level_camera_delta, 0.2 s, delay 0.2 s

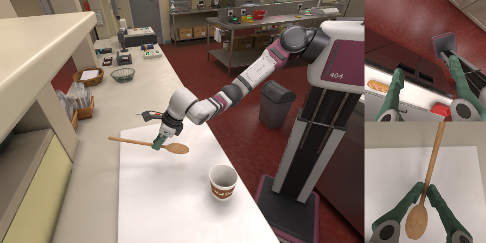R -117 461 509, -50 86 6, 10 -1 100, 9. L 718 274 309, 0 100 0, -86 0 51, 100. Camera 1453, -3 58 81, 100 6 0

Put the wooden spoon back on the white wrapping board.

R481569532497497480491 L500500500500500500500
